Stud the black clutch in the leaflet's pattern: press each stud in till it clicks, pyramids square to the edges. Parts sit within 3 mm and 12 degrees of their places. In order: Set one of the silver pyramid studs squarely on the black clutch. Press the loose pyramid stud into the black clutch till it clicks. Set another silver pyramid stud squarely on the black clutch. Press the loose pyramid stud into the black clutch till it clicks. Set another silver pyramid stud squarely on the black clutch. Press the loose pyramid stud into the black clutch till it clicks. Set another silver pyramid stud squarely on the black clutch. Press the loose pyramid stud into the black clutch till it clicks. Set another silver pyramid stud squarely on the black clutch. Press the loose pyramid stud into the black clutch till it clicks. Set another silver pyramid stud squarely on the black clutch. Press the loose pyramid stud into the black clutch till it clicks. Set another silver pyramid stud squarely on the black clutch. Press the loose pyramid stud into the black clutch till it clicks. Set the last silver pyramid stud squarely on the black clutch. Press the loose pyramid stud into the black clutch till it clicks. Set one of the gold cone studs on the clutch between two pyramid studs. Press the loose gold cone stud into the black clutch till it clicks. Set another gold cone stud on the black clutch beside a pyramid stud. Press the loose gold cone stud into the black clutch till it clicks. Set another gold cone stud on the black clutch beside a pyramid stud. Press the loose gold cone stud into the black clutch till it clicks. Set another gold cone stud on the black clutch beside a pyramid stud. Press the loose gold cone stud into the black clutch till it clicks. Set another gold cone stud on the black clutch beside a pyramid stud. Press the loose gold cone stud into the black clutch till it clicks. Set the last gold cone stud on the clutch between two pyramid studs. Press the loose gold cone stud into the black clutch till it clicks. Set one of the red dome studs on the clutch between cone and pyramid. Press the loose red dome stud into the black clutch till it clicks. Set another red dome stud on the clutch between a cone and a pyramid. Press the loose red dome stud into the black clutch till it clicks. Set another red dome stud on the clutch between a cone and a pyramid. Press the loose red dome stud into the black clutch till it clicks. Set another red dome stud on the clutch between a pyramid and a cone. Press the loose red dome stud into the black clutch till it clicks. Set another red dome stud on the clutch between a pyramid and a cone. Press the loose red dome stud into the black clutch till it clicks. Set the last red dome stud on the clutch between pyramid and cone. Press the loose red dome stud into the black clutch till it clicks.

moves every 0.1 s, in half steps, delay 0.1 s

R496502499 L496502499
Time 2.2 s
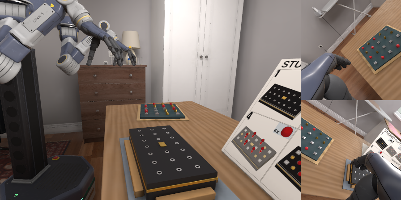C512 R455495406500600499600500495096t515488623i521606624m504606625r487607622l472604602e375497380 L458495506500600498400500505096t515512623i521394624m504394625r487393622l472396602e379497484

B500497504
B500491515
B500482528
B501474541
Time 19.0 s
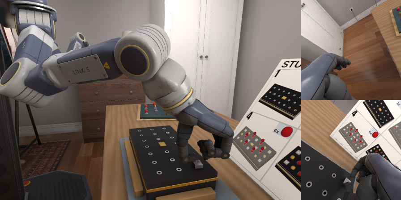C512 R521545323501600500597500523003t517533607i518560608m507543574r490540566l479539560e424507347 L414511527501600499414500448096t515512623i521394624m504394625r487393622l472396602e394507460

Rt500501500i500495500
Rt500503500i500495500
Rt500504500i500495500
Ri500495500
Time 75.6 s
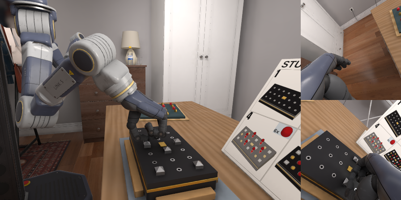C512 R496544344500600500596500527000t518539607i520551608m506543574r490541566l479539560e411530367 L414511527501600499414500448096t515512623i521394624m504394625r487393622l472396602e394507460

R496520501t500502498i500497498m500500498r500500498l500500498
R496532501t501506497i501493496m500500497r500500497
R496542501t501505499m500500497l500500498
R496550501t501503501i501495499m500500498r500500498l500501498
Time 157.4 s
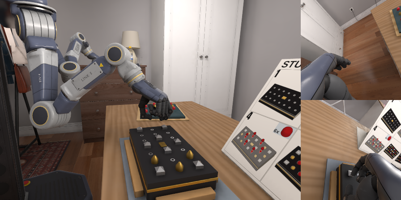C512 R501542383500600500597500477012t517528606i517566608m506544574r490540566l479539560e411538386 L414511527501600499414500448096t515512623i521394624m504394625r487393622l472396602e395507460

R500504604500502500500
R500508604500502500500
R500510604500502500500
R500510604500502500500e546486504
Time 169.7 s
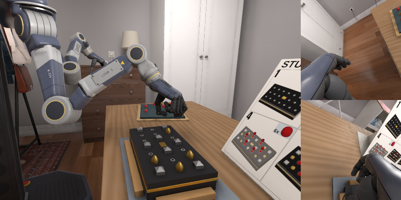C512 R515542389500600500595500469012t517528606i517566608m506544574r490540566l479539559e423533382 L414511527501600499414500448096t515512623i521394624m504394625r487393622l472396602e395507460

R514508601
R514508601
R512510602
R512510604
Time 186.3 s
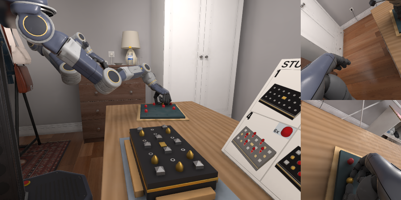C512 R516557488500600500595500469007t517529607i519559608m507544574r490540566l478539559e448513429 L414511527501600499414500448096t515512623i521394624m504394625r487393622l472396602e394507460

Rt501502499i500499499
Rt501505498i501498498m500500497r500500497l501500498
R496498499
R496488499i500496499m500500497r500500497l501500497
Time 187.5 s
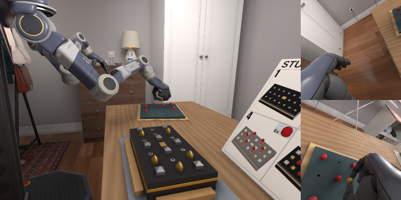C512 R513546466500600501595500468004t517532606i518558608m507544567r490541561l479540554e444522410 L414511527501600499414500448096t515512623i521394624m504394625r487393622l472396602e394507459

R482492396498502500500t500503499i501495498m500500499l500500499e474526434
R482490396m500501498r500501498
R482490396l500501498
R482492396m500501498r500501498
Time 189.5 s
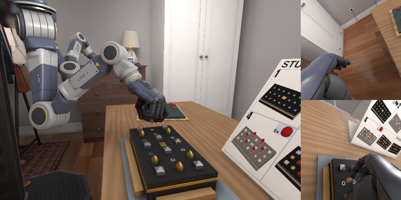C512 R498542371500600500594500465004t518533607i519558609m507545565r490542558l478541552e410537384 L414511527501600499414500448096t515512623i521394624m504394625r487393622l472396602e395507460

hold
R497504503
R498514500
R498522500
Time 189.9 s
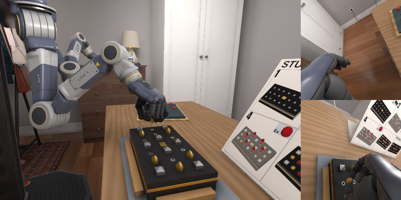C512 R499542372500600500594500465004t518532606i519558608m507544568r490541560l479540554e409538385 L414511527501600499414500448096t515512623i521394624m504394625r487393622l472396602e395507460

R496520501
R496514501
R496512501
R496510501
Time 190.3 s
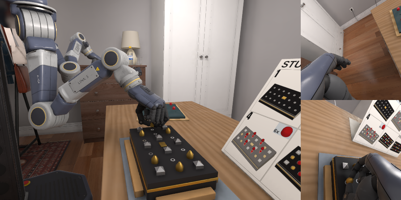C512 R499546372500600500594500465004t518532606i519558608m507544568r490541560l479540554e407539387 L414511527501600499414500448096t515512623i521394624m504394625r487393622l472396602e395507460

R498508498
R498508498
hold
hold
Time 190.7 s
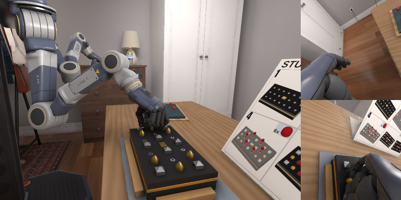C512 R499548371500600500594500465004t518532606i519557608m507544568r490541560l479540554e407539387 L414511527501600499414500448096t515512623i521394624m504394625r487393622l472396602e395507460

Rt500501500r500500501l500500501
Ri500499499
Rt500499500i500501500r500500499l500500499
Rt500498500i500502500r500500499l500500499
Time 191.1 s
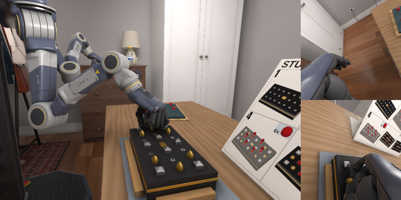C512 R499548371500600500594500465004t518532607i519558608m507544568r490541561l479540555e407539387 L414511527501600499414500448096t515512623i521394624m504394625r487393622l472396602e394507460

Rt500496501i500503500
Rt500496500i500504500
Ri500503500
Rt500501499i499504500m500500503r500500502l501499502
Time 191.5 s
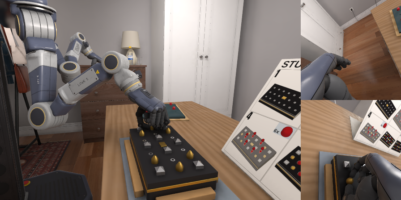C512 R499548371500600500594500465010t518528607i519562608m507544568r490541559l478540554e407539387 L414511527501600499414500448096t515512623i521394624m504394625r487393622l472396602e395507460

Rm500500505r500498503l500499504
R496486501m500500505r500498503e516492478
R494470501r500499503l500500504
R494474501m500500502l500500502
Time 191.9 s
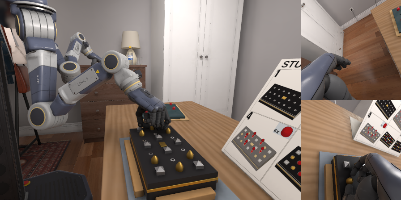C512 R499546371500600500594500465010t518529606i518565608m507544573r491540563l478539557e408538385 L414511527501600499414500448096t515512623i521394624m504394625r487393622l472396602e394507460

Rr500500502
Rr500500502
R498500500
Rt500503500i500497499l501500501
Rt500505500i500494500
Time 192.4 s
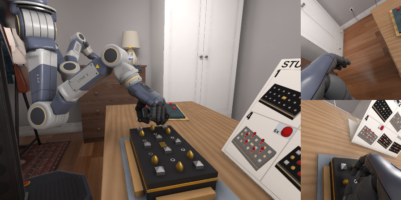C512 R499544371500600500594500465010t518529606i518564608m507544574r491540566l478539559e409538384 L414511527501600499414500448096t515512623i521394624m504394625r487393622l472396602e394507460

hold
Rt500503500i500495500
Ri501494500
Rt500501500i501494500
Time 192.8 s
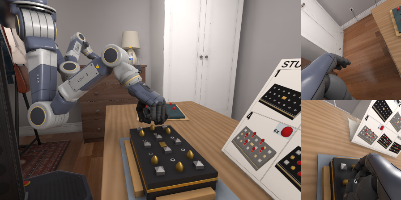C512 R499544371500600500594500465001t518534607i518557608m507544574r491540566l479539560e409538384 L414511527501600499414500448096t515512623i521394624m504394625r487393622l472396602e394507460

Rt500502500i501495500
Rt500503500i501496499
Rt500504500i500497499
Rt500504500
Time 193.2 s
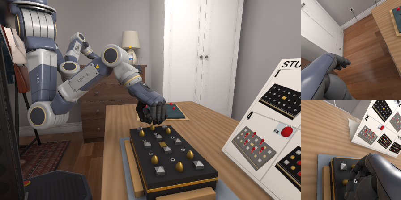C512 R499544371500600500594500465000t518537607i520552608m507544574r491540566l479539560e409538384 L414511527501600499414500448096t515512623i521394624m504394625r487393622l472396602e394507460

Rt500504500
R496506501t500505500
R496514501t500501499i500498499
R498524500t500502498i500497498m500500498r499501498l500500498
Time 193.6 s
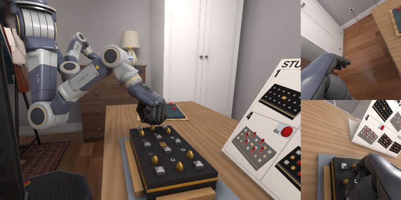C512 R499544371500600500594500465000t517540607i519552608m507544574r491540566l479539560e408538385 L414511527501600499414500448096t515512623i521394624m504394625r487393622l472396602e394507460

R498538500t501509494i502490494m500500497
R496546501t503518489i504483489m500500497r500500497l500500497
R496552501t504524484i505479484m500500497r500500497
R496552501t504523487i504480487m500500497l501500497
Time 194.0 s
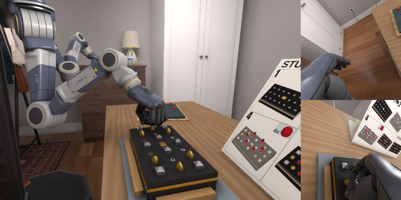C512 R499546371503600499594497465000t518539602i520551604m507544571r490540563l479539557e406538387 L413511527502600499414501448096t515512623i521394624m504394625r487393622l472396602e394507459

Rt503520491i503482491m500500497r500500497
Rt500497504i499504504m499500503r500500502l500500502
Rt500500504m499500506r500500505l500500504
Rt500495504i498509504m500500502r500500503l500500502
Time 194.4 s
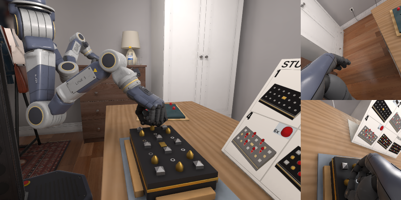C512 R499546371503600500594497465000t518539601i520551603m506543570r490540562l479539557e406539387 L413511527501600499414501448096t515512623i521394624m504394625r487393622l472396602e394507459

R496524501t499489507i497515506m500500502r500500502l500500502
R498496500t499487508m500500501r500500501
R497480507t500484509i498512505
R492476518t500485507m500500501
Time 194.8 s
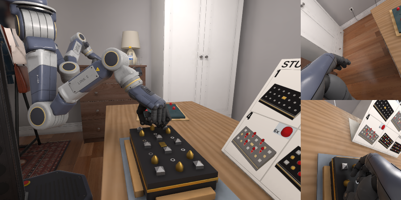C512 R499545372500600501594501465011t517528607i517565608m506543574r490540566l479539559e409538385 L415511526501600499414500449096t515512623i521394624m504394625r487393622l472396602e394507459

R489478543500498498500t500497501i500501500
R487490572t500503498
R489500592498496500500t500506497e510498506
R489504603e515498503
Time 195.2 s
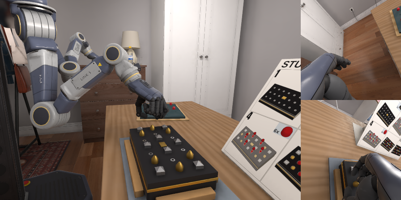C512 R498542383500600500594500466015t517525608i517566608m506543574r490540566l479539559e409538387 L414511527501600499414501448096t515512623i521394624m504394625r487393622l472396602e395507460

R488508605500498500500
R488512605
R488514605500496500500
R488514605
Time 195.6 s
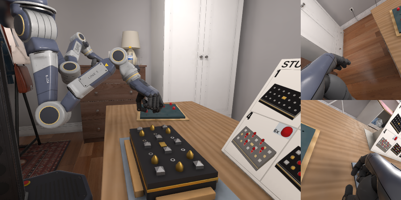C512 R496544409500600500595500468012t517528606i517566608m506543574r490540566l479539559e411539391 L414511527501600499414500448096t515512623i521394624m504394625r487393622l472396602e394507460

R488514605
R490514604502496500500
R489514603e553484507
R488514599500498500500
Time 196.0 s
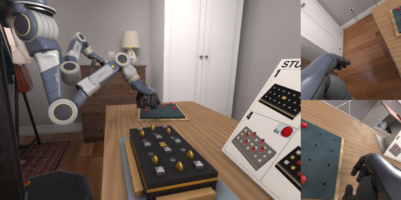C512 R494547432500600500596500470012t517528606i517566608m506543574r490540566l479539559e419537393 L414511527501600499414500448096t515512623i521394624m504394625r487393622l472396602e394507460

R490516586500498500500
R491518572500496500500
R492514549
R492512530
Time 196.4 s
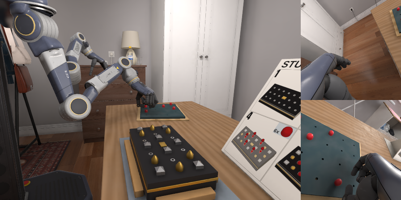C512 R493550447500600499596500472012t517528606i517566608m506543574r490540566l479539559e425535397 L414511527501600499414500448096t515512623i521394624m504394625r487393622l472396602e394507460

R495508515
hold
hold
R496514501
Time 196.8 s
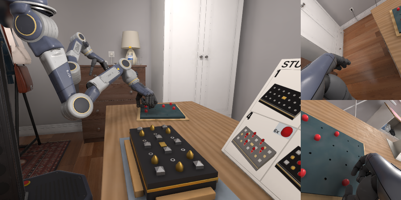C512 R492552450500600500596500472012t517528606i517566608m506543574r490540566l479539560e426534399 L414511527501600499414500448096t515512623i521394624m504394625r487393622l472396602e394507460

R496528501
R496528501
R496520501
R498510500
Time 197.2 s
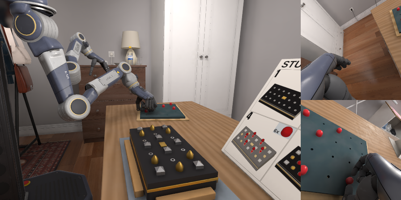C512 R492556450500600500596500472012t517528606i517566608m506543574r490540566l479539559e423536398 L414511527501600499414500448096t515512623i521394624m504394625r487393622l472396602e394507460

hold
R496502501500498500500
Rt500501499i500497499
Rt500506497i501492497m500500497r500500497l500500497
Rt501510496i502489495l501500497
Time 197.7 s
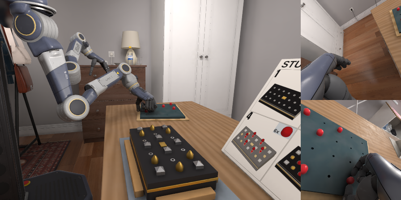C512 R492557450500600500596500473010t517529606i518565607m506543574r490540566l479539559e422536398 L414511527501600499414500448096t515512623i521394624m504394625r487393622l472396602e394507460

Rt501507497i501492497m500500497r500500497
Rt500503500i500497500m500500497r500500497l501501497
Rt500499501i500501501m500500497r500500497
Rt500498501i500501501m500500497
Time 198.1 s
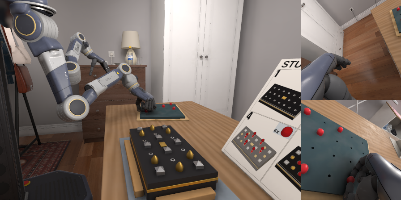C512 R492557450500600500596500473004t518533604i518560606m506543570r490540562l479539556e422536398 L414511527501600499414500448096t515512623i521394624m504394625r487393622l472396602e394507460

R498490500t500500501i500499501m500500497r500501498l500501498
R498478498m500501499l500500499
R498462490r499501500
R501454475t500502500i500498500l500500501
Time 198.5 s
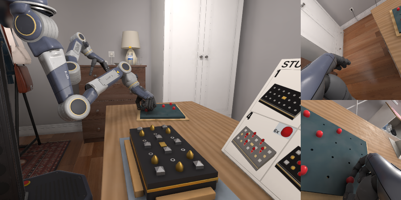C512 R492555450500600500596500473005t518532606i518560607m506544567r490541559l479541554e424536398 L414511527501600499414500448096t515512623i521394624m504394625r487393622l472396602e394507460

R504464444m500500501l500500501e505496474
R510478412t500502499
R511484397i500497499
R510484394t500502499
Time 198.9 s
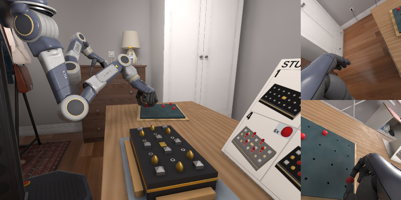C512 R494547438500600500596500473004t518533606i518559608m506544568r490541560l478541554e422536394 L414511527501600499414500448096t515512623i521394624m504394625r487393622l472396602e394507460

R512484393
R512486393t500503499
R512486393500498500500i500496498m500500499r500501499
R512486393i501496498l501500499e502492469
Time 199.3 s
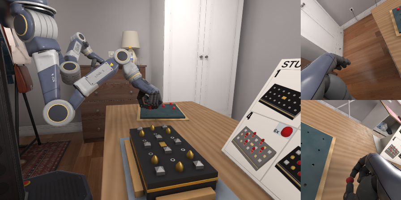C512 R498543411500600500596500473003t517533606i518559608m506544568r490541560l478541554e413538389 L414511527501600499414500448096t515512623i521394624m504394625r487393622l472396602e394507460

R512488393t501504499m500500498r500501498
R512490393l500501498
R512492393498500500500m500501498r500501498
R514494393t500504498
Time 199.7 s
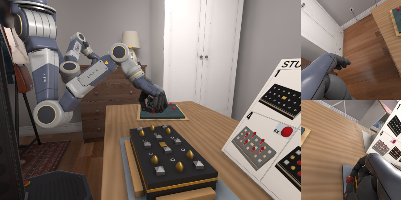C512 R500541390500600501597500474003t518533606i518559608m506544566r490542559l479541553e413537385 L414511527501600499414500448096t515512623i521394624m504394625r487393622l472396602e394507460

R512496393
R511496391e519480453
R511496391500498498500
R512496393
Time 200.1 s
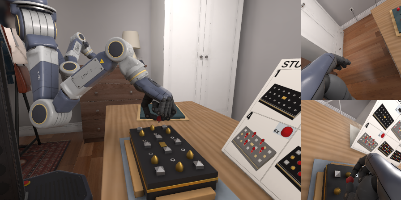C512 R504539366500600500597500474004t517533606i519559608m506545565r490542557l478542552e414534377 L414511527501600499414500448096t515512623i521394624m504394625r487393622l472396602e394507460

R512498395
R511500397
R507506410
R507510429
